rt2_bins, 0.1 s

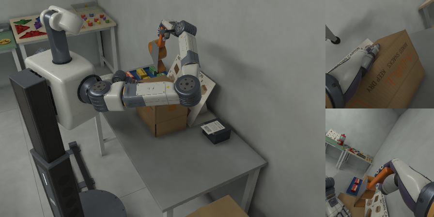R 546 -107 557, 15 57 -81, 37 72 58, 16, tips 10 26 124, 25 55 125, 7 59 126, -10 43 56, -22 42 51. L 504 -65 166, 24 -39 -89, -54 71 -46, 29, tips 55 -104 74, 27 -144 96, 4 -153 102, -18 -145 98, -40 -123 85. Base. Camera -506 -1063 1154, 60 54 -59, 67 -74 0

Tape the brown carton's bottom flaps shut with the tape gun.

0 135 146 128 118 132 129 253 128 128 128 128 128 128 128 128 128 128 128 128 128 128 128 128 128 128 128 128 128 185 129 128 128 128 128 128 128 129 129 128 128 128 128 128 128 128 128 128
